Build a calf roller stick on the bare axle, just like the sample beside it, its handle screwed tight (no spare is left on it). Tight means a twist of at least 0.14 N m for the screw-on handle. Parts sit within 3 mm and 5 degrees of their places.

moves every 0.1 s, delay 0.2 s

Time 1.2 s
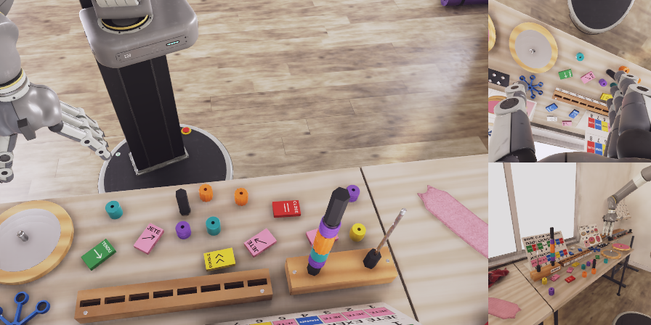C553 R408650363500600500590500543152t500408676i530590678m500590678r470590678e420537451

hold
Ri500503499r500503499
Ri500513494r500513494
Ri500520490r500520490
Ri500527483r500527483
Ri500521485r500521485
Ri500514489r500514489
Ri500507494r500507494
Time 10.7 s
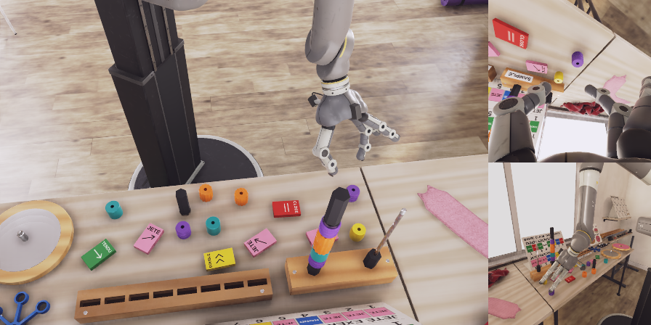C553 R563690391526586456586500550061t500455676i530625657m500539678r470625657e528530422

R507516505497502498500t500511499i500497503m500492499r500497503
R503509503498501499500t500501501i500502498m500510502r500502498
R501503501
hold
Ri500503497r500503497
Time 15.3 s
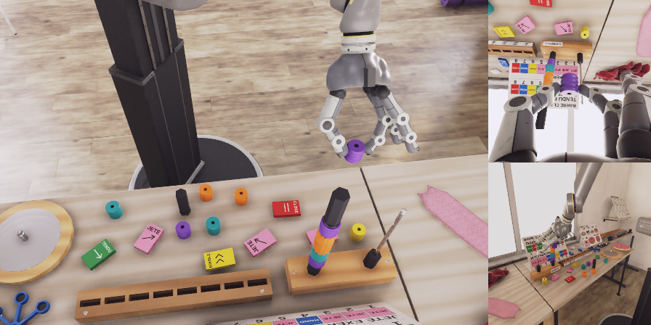C553 R554647369507582444599500512029t500472675i530599675m500525678r470599675e517504444

hold
R506496492
R514492482
R520488473
R524486467
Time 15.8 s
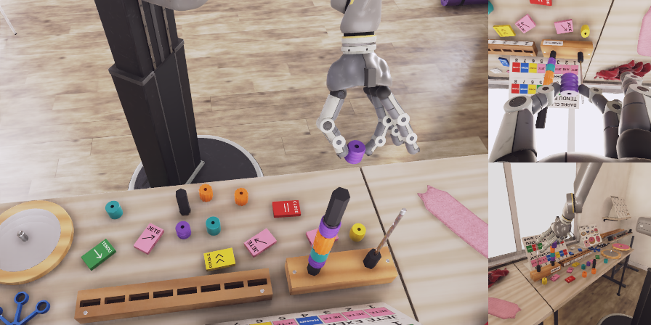C553 R555647367507582443599500512029t500472675i530599675m500525678r470599675e517505443

R525486462
R523488459
R517493460
R510499465e494514472
R506501474e492511476
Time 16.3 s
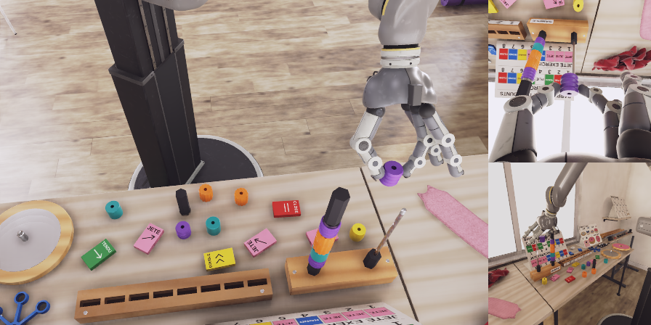C553 R568640348506582443599500511029t500472675i530599675m500525678r470599675e515509432

R503501483
R501500492
hold
hold
R500500500
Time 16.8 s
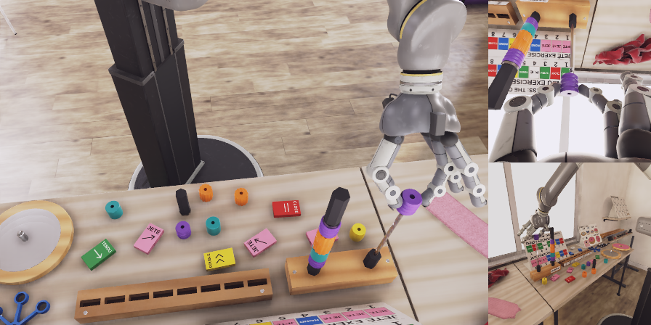C553 R571640336506582443599500511029t500472675i530599675m500525678r470599675e512514421

hold
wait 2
R501502501
R501505501
R501506500
R500506500
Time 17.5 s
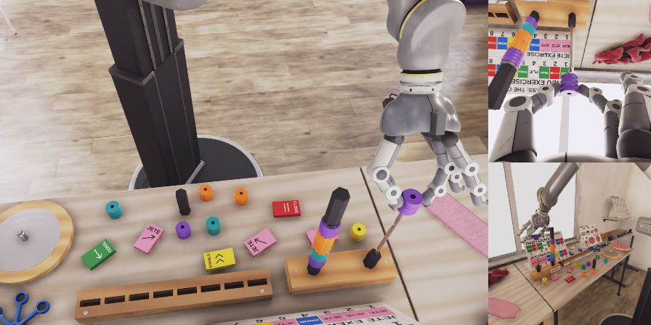C553 R571641336507582443599500512029t500472675i530599675m500525678r470599675e513515421

R500507500
R500508500
R500510500
R500512500
R500517500
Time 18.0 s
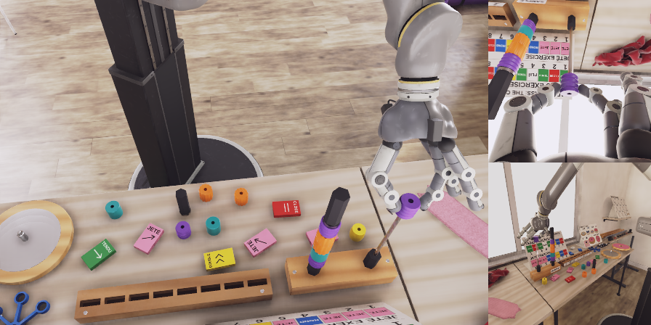C553 R571645336507582443599500512029t500472675i530599675m500525678r470599675e515517420

R500521500
R500527500
R500532500e518521499
R500537501e521524501
R500538500e521527501
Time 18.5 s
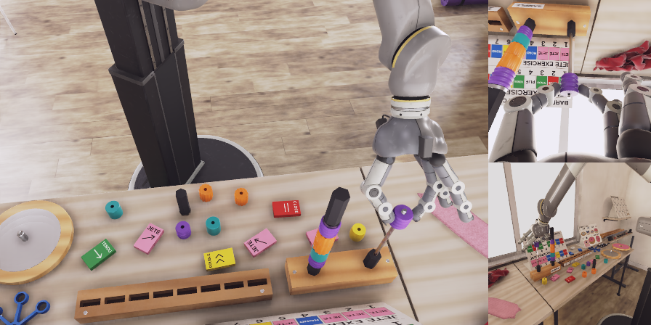C553 R571655336507582443599500512029t500472675i530599675m500525678r470599675e520523419

R500539500e521529502
R499538500e520530502
R500535500e518529502
R500532501e515527502
R500526501e511522502
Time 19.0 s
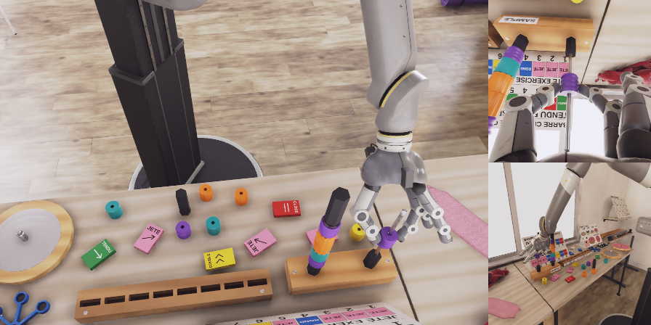C553 R571677336507582443599500511029t500472675i530599675m500525678r470599675e531539419

R500519500e509518502
R500513500e506512502
R500508500
R500504500
hold
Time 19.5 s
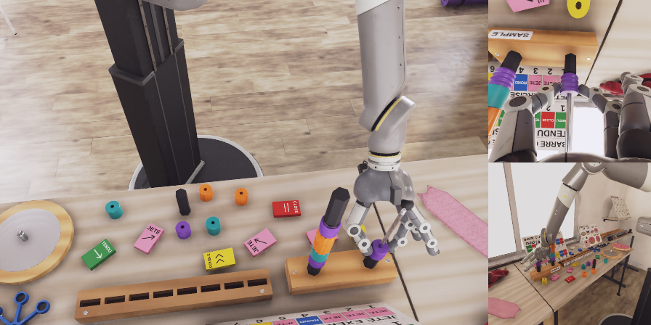C553 R571690336507582443599500512029t500472675i530599675m500525678r470599675e537550419

hold
Rt500507498m500489496
R500500501t500502499m500496499
R500500502t500499500m500501500
R500500503t500498500m500502500
R499498511t500497500m500503500
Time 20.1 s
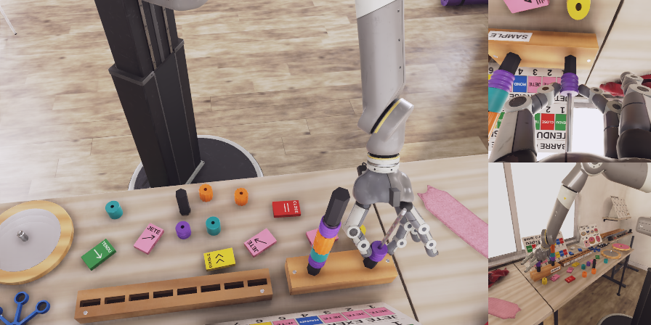C553 R571691336507582443599500512030t500471675i530599675m500525678r470599675e537551420

R496496521t500496500m500504500
R487492529t500490500i500512492m500511500r500512492
R476489532i500519488r500519488
R463487522i500519487r500519487e480470491
R453486510501501501500i500513490r500513490e470471479
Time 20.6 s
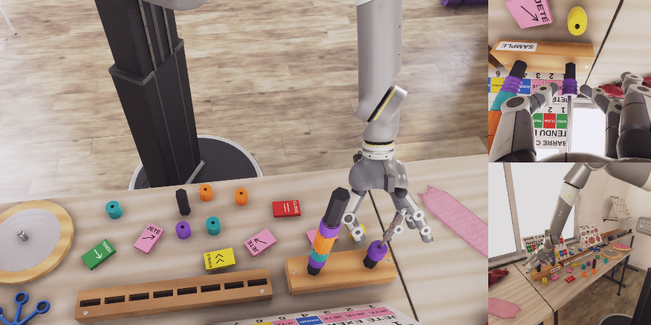C553 R569689345507582443599500512042t500466676i530601674m500531678r470601674e539546425

R449486504
R448486502500501500500i500505496r500505496
R448485502
R449485501500501500500i500505496r500505496e464479483
R449486501501502500500i500504496r500504496e463480485
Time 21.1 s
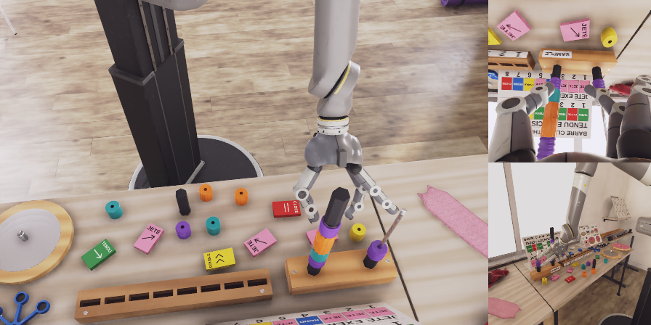C553 R544681352506582443599500511055t500460676i530619662m500538678r470619662e523530416

R449486501e464481488
R449485501e463482490
R448486502500501501500e462483491
R448487502
R448489503500501500500
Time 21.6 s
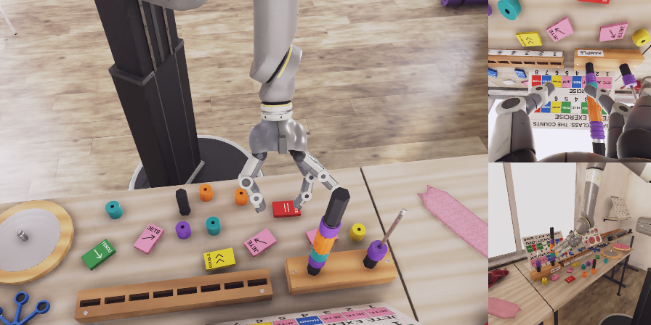C553 R515673353506582443600500510055t500460676i530624657m500538678r470624657e502519408

R448492504
R448495506500501500500
R447498507e459496493
R447501508500501500500e458500491
R447505510e460504490
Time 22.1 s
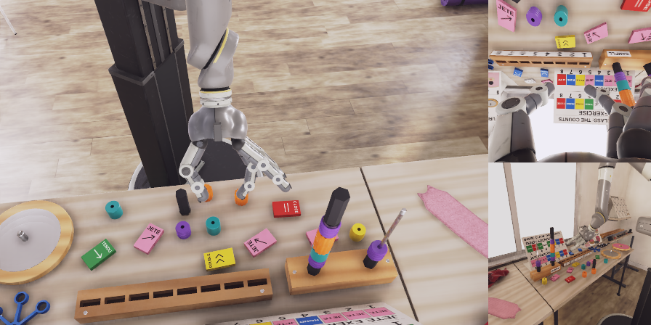C553 R486667356505582443600500508055t500460676i530624657m500538678r470624657e481512405

R449510511500501500500e460509489
R451514513500501500500e460514488
R452516514500501500500e461517488
R453520516500501500500e460522487
R456524516500501500500e460527487
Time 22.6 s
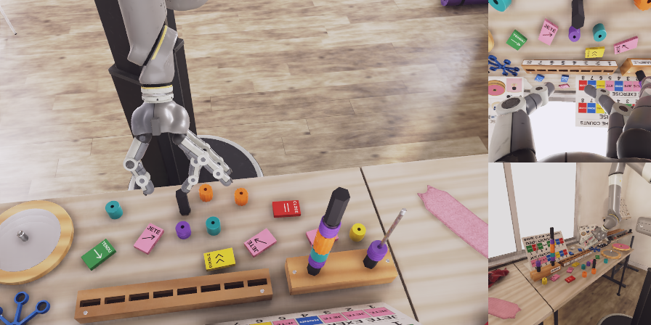C553 R457671362504582443600500507055t500460676i530624657m500538678r470624657e457516399

R458527517500501500500e461531488
R459529518500501500500e461534489
R462531519500501500500e462536491
R465532519e464538494
R471530517500501500500
